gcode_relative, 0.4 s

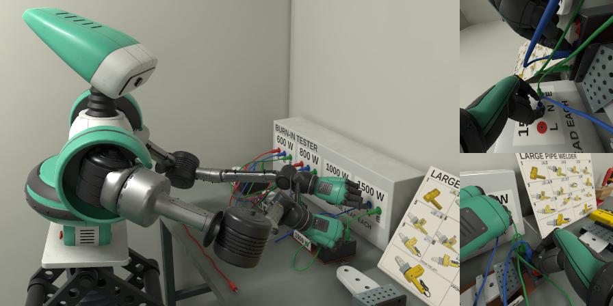R 618 -53 862, 44 45 -78, 77 -63 7, 0, tips 16 43 122, 17 51 124, 7 45 63, -10 43 56, -22 41 51. L 718 18 920, 89 6 -45, -20 94 -28, 8, tips 15 -30 125, 15 -64 126, 7 -43 71, -10 -41 62, -22 -40 57. Base. Camera 86 -1189 1559, 20 92 -34, 98 -22 -2

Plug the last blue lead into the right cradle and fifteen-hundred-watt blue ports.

T1 M100 (thumb) -4.5 -27.6 14.9
T1 M100 (index) -6.2 30.0 17.6
T1 M100 (middle) -0.2 -2.1 11.5
T1 M100 (ring) 0.4 -2.7 9.8
T1 M100 (little) 0.9 -1.9 8.6
T2 G91 G1 X1.4 Y2.5 Z-2.0 A0.0 B0.0 C0.0 S7.8
T2 M100 (middle) 0.1 -0.9 2.1
T2 M100 (ring) 0.1 -0.1 2.2
T2 M100 (little) 1.0 0.8 1.8
